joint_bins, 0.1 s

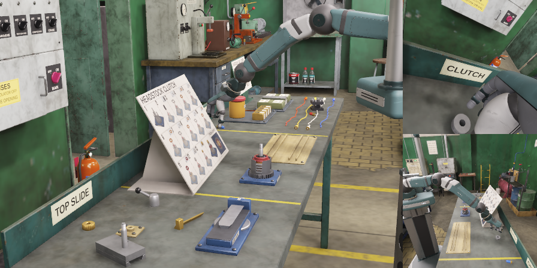R joints -47 73 55 14 19, 562 571 66, -12 16 -98, 85 52 -1, 31, tips 15 15 125, 15 79 126, 6 44 74. Torso joints 778. Base. Camera -1414 890 543, 96 -13 -25, -14 -99 -2

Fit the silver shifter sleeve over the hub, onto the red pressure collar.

129 137 113 134 127 83 128 128 128 128 128 128 128 128 128 128 128 128 128
